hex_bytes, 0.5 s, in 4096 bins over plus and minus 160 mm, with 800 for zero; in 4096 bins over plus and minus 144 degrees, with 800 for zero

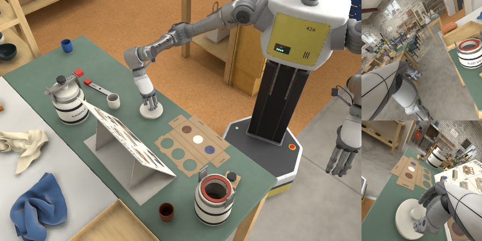R -145 1123 1035, 1 100 0, 43 0 -90, 46, tips 14 20 134, 25 82 135, 7 82 135, -11 44 72. L 487 858 564, 0 100 0, 41 0 91, 104, tips 9 10 133, 25 -112 135, 7 -113 135, -11 -113 131. Base. Camera 2046, 0 77 64, 100 0 0

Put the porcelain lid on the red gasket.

7F87F7918800800800AEB81185580880078D7FE7FF79A80680D8007FF800800800800800800000800800800800800800800800800800800800800800800
